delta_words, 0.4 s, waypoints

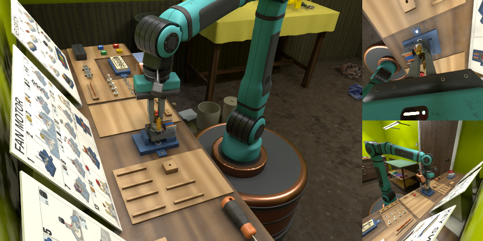R -37 479 696, 0 100 0, -95 0 -30, 14. Camera 565, 4 57 82, 100 -7 0

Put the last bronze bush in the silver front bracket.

R down 2 cw 5 close 4
